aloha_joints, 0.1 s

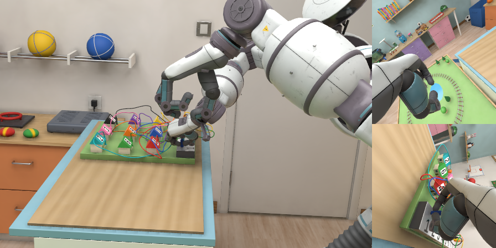R joints 117 58 -113 131 29 -102 70, 592 -338 78, -6 -64 -77, 100 -9 0, 0, tips 23 45 133, 27 71 137, 9 55 79. L joints -3 84 65 128 86 -87 33, 523 457 406, 0 0 -100, -100 0 0, 7, tips 24 -38 133, 26 -78 135, 8 -54 93. Torso joints 411. Base. Camera 446 1441 688, 7 -96 -28, -99 -9 5
[-0.057, 1.474, 1.130, 2.239, 1.493, -1.520, 0.580, 0.06, 0.024, -0.038, 0.133, 0.026, -0.078, 0.135, 0.008, -0.054, 0.093, 2.041, 1.014, -1.973, 2.294, 0.500, -1.788, 1.223, 0.00, 0.023, 0.045, 0.133, 0.027, 0.071, 0.137, 0.009, 0.055, 0.079, 0.411, 0.000, 0.000, 0.000]

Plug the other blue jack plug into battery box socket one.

[-0.056, 1.473, 1.131, 2.239, 1.494, -1.521, 0.580, 0.06, 0.024, -0.039, 0.133, 0.026, -0.078, 0.135, 0.009, -0.054, 0.092, 2.041, 1.016, -1.973, 2.297, 0.503, -1.789, 1.221, 0.00, 0.027, 0.065, 0.122, 0.032, 0.049, 0.122, 0.009, 0.055, 0.078, 0.411, 0.000, 0.000, 0.000]
